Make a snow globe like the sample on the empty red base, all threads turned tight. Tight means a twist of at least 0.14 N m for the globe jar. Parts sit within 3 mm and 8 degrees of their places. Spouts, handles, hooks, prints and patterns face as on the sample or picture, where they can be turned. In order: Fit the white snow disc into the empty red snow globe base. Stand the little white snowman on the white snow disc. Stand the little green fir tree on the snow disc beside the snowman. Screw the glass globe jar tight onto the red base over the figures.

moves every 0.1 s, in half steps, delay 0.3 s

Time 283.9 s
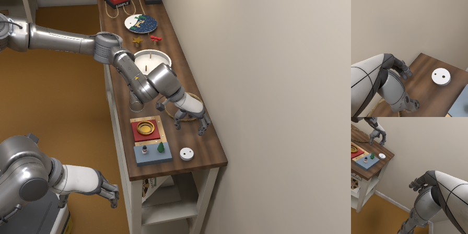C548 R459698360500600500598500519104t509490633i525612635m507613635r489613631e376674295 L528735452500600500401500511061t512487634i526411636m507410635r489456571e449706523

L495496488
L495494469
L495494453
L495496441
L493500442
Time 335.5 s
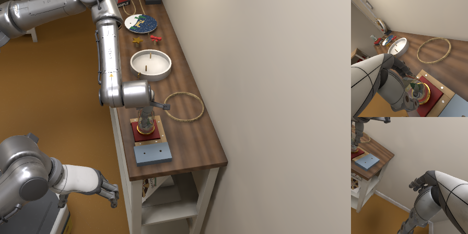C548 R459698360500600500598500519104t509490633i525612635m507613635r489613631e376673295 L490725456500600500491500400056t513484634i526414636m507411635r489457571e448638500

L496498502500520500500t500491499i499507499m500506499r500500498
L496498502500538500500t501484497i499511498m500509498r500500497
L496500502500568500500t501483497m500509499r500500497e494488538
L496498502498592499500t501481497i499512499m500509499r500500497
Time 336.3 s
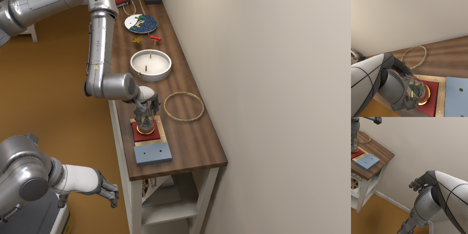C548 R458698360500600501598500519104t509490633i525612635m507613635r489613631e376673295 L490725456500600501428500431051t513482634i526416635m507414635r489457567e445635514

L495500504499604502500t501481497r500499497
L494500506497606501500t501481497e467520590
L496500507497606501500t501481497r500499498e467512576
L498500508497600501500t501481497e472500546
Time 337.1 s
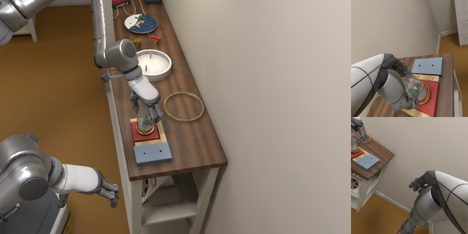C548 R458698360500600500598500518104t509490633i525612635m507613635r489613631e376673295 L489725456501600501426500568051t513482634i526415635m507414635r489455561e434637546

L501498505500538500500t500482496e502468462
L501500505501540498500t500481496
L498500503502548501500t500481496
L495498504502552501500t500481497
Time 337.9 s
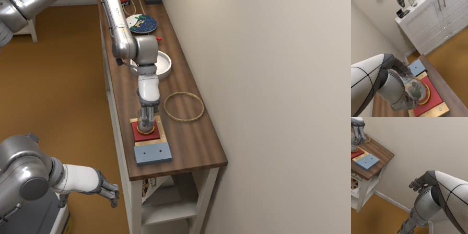C548 R459698360500600500598500519104t509490633i525612635m507613635r489613631e376673295 L489725457501600500494500600051t513482634i526415635m507414635r489453560e436643546

L501500503501606503500t500481496e554560418
L501500503502606501500t500481496
L502500501503604499500t500481497e543532393
L502500501503604499500t500481497e534516388
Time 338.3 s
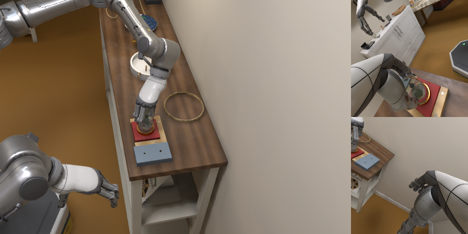C548 R459699360500600500598500518104t509490633i525612635m507613635r489613631e376673295 L490725458500600499557501582051t513482634i526416635m507414635r489453560e446659537

L502500501503604499500t500481497e526508390
L502498501504588498500t500481497
L500498500504568498500t500481497
L499498502503542499500t500481497
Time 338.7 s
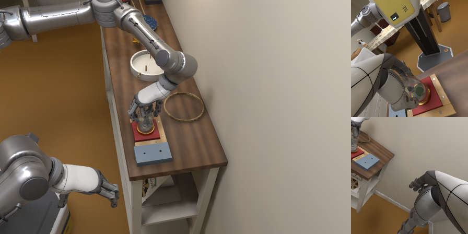C548 R459699360500600500598500519104t509490633i525612635m507613635r489613631e376673295 L490726457499600498600501510051t513482634i526416635m507414635r489453560e453663516

Lt500481496
Lt500481496
Lt500481497
Lt500481497
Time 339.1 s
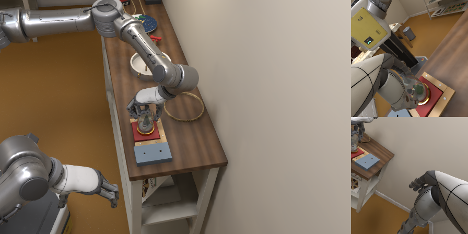C548 R459698360500600500598500519104t509490633i525612635m507613635r489613631e376673295 L490726457499600499599501485051t513482634i526416635m507414635r489453560e454664509

L499498502501500498500t500481497
Lt500488498i500506499m500505499
L498500503500498500500t500498500i500501500m500501500
L498498503500496500500t500501500i500499500m500499500
L500498504500494500500
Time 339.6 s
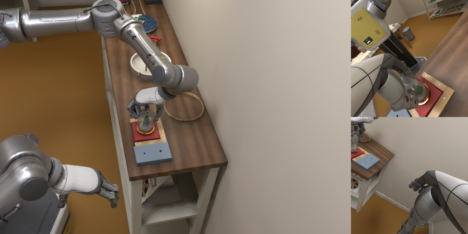C548 R459698360500600500598500519104t509490633i525612635m507613635r489613631e376673295 L491726457500600500599500485051t513482634i526416635m507414635r489453560e454664509

L498498503500488500500t500501500i500499500m500499500
L498500503500476500500i500499500m500499500e500498504
L498500503500464500500t499504500i500496500m500497500
L498498503498460499500t500503500i500497500m500496500
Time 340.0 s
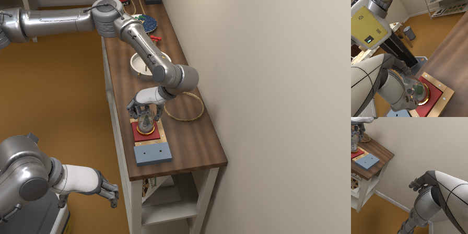C548 R458698360500600500598500519104t509490633i525612635m507613635r489613631e376673295 L491726457499600500599501489055t513484634i526414635m507412635r489453560e454664509

L496498502498462499500
L495498504500468500500t500501500m500499500r500501503
L496498502500478500500m500502500r500503506
Lr500503507e498494499
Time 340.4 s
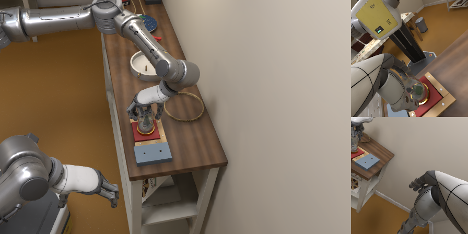C548 R459698360500600500598500519104t509490633i525612635m507613635r489613631e376673295 L491726457500600500599500515061t512487634i526411635m507409635r489453560e453663515

Lm500502500r500502507
Lr500501505
hold
L498498503r500500502
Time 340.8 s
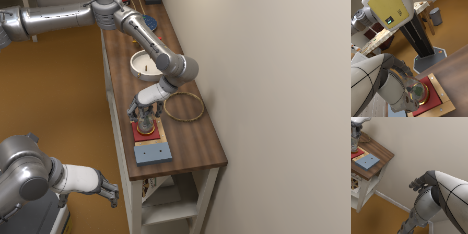C548 R459698360500600500598500518104t509490633i525612635m507613635r489613631e376673295 L490726457500600500596500528061t512487634i526411635m507410635r489456566e453662517

hold
L498498503
L497498505
hold
hold
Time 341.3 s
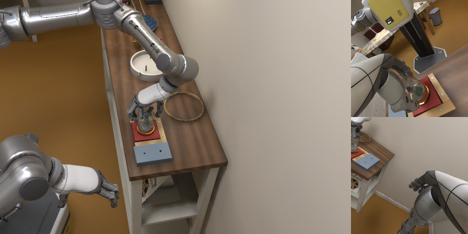C548 R459698360500600500598500519104t509490633i525612635m507613635r489613631e376673295 L490726458500600500596500528061t512487634i526411635m507410635r489456571e453662517

hold
Lt500497500i500503500m500503500
Lt501495500i500505500m500505500
Lm500505500
Lt501496500i500505500m500499500
Lt501496500i500505500m500499500
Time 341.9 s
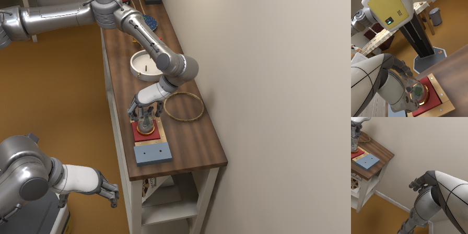C548 R459698360500600500598500519104t509490633i525612635m507613635r489613631e376673295 L490726458500600500596500528057t513485634i526413636m507412635r489456571e453662518

Lt500498500i499501500m500502500
Lt500491499i499505499m500507499r500500498
Lt501484498i499509499m500510498r500500497
L499498502500508500500t501482497i499510499m500510498r500500497
L499498502500526500500t501481497i499511499m500511498r500500497
L500500500500538500500t501481497r500500497
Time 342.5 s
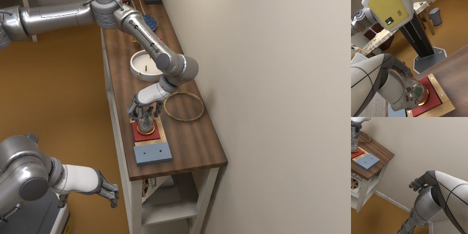C548 R459698360500600500598500519104t509490633i525612635m507613635r489613631e376673295 L490726458500600500596500528051t513482634i526416635m507413636r489456570e453662518

L500500500500534500500t501481497r500500497
L499500502500524500500t501481496r500500497
L499500502500512500500t501482496r500499497
Lt501481496r500499497
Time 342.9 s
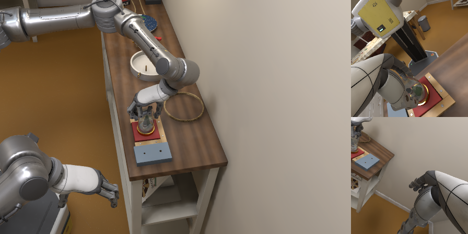C548 R459698360500600500598500519104t509490633i525612635m507613635r489613631e376673295 L491726458500600500600500506050t513481634i526417636m507413636r489456566e454663513

Lt501482496r500499497
Lt501482497r500499498
L497498501t500489499i499506499m500507499
Lt500498500i500501500m500501500r500500501
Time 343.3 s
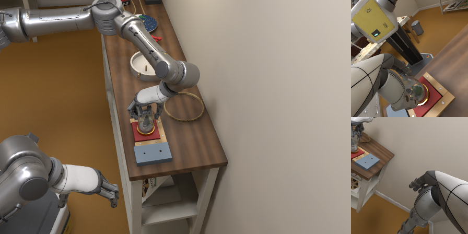C548 R458698360500600500598500519104t509490633i525612635m507613635r489613631e376673295 L491726458499600500600501501050t513481634i526417636m507413636r489455561e454664511

L497496501t500501500i500499500m500499500
hold
L498490503i500499500m500499500
L498478503t500501500i500499500m500499500
L496462502t499504500i500496500m500496500e497482493
L495442504498494499500t499509500i500492500m500493500r500501504e493466500
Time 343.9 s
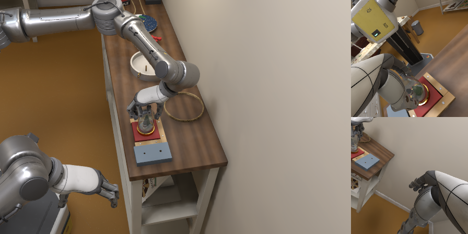C548 R459699360500600500598500519104t509490633i525612635m507613635r489613631e376673295 L491725458499600500600501501054t513483634i526415636m507412636r489455562e454663512

L486428515500486500500r500501506
L470424538500476500500i499495500m500497500r500501506
L456434558500470500500m500500499r500501505
L449456570500468500500
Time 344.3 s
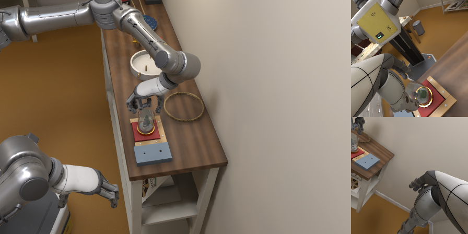C548 R459699360500600500598500519104t509490633i525612635m507613635r489613631e376673295 L489713459500600500600500506067t512490634i526408636m507406636r489456566e452656514

L448476567499472502500m500501500r500500502e461476589
L455484557499480502500
L467488541499488502500
L482494522
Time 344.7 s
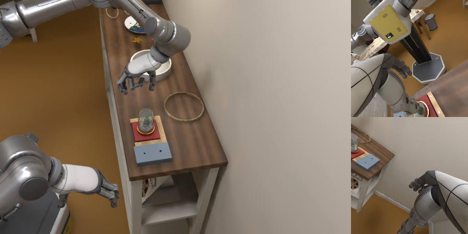C548 R458698360500600500598500519104t509490633i525612635m507613635r489613631e376673295 L480703472501600500596499527070t512492634i525406636m507406635r490457570e444648535

hold
hold
hold
hold
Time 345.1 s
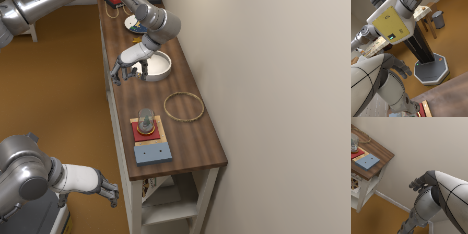C548 R459698360500600500598500519104t509490633i525612635m507613635r489613631e376673295 L475702477500600499595500532070t512492634i525406636m507406636r489457571e440647542

L511506481500496500500t500499500i500499500m500501500
L527516458500490500500t500498500
L540526440500482500500t500493500i500502500m500503499r500500499
L548532431500476500500t500499500i500501500m500500499r500500501e533518433
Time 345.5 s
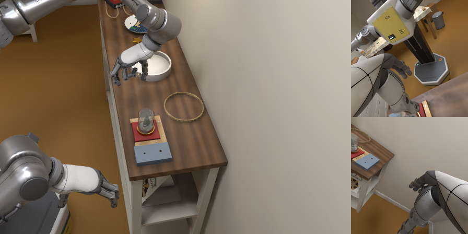C548 R458698360500600500598500519104t509490633i525612635m507613635r489613631e376673295 L476702476500600500594500534070t512492634i525406636m507406636r489457571e441647541

L545542432501476498500t500501500m500499500
L538552441501478498500r500500501
L522560467499484497500
L508562491
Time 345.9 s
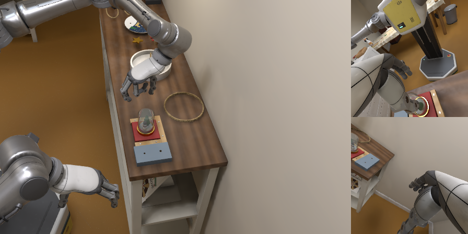C548 R459699360500600500598500519104t509490633i525612635m507613635r489613631e376673295 L486710461499600500588501548066t512489634i525407636m507407635r489457571e448651528

L499554502e507528497
L496538502498498499500e505518496
L497518501
hold
